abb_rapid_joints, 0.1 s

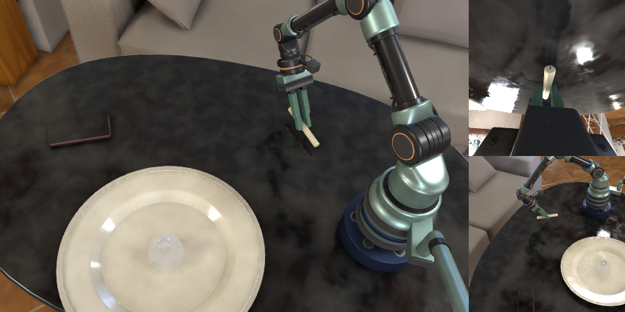R joints 49 50 90 76 0, 213 -245 38, -39 45 -80, -75 -66 0, 15. Camera 257 496 850, 10 -59 -80, -97 -24 5
MoveAbsJ [49.0,50.1,90.4,76.2,-0.3], vmax, fine, tool0;
g_MoveTo 14.5;

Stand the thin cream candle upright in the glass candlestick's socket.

MoveAbsJ [43.2,42.4,95.5,71.9,-0.5], vmax, fine, tool0;
g_MoveTo 0.0;
